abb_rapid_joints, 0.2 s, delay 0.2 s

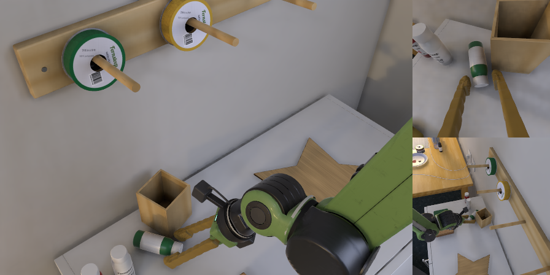R joints -55 40 163 18 54 148, 391 612 22, 11 63 -77, 99 -17 1, 42. Torso joints 255. Camera -30 502 732, 71 9 -70, 11 -99 -1
MoveAbsJ [-55.1,39.9,163.5,18.5,54.1,148.3], vmax, fine, tool0;
g_MoveTo 42.0;
Set_torso [254.7];

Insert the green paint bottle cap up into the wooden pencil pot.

MoveAbsJ [-55.0,39.9,163.5,18.5,54.1,148.3], vmax, fine, tool0;
g_MoveTo 15.0;
